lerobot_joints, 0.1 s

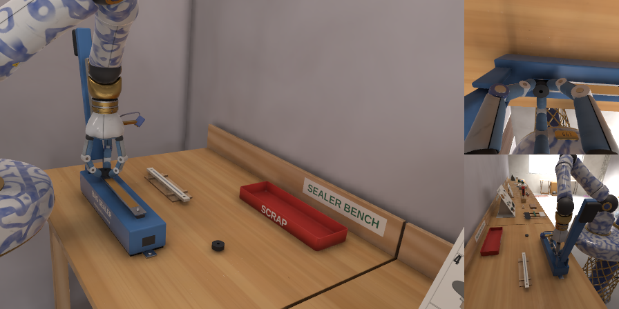R joints 39 50 72 132 -65 53 -166, 373 114 90, 0 0 -100, -43 -90 1, 22, tips 0 -19 146, 15 10 146, -17 10 146. Torso joints 575. Base. Camera 57 -813 490, 57 75 -33, 81 -57 9
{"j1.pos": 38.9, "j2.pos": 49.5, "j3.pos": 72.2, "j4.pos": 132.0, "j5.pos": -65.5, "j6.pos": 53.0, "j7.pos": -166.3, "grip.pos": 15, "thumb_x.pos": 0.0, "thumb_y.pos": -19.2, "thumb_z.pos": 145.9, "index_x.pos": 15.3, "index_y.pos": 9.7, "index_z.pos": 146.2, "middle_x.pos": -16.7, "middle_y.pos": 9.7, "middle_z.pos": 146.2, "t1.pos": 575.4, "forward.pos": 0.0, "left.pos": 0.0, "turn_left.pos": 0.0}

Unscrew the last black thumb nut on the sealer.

{"j1.pos": 39.0, "j2.pos": 49.6, "j3.pos": 72.4, "j4.pos": 131.9, "j5.pos": -65.4, "j6.pos": 53.1, "j7.pos": -166.8, "grip.pos": 5, "thumb_x.pos": 0.0, "thumb_y.pos": -12.8, "thumb_z.pos": 143.4, "index_x.pos": 9.3, "index_y.pos": 2.7, "index_z.pos": 143.2, "middle_x.pos": -9.7, "middle_y.pos": 4.7, "middle_z.pos": 143.2, "t1.pos": 575.6, "forward.pos": -0.2, "left.pos": 0.2, "turn_left.pos": 0.0}
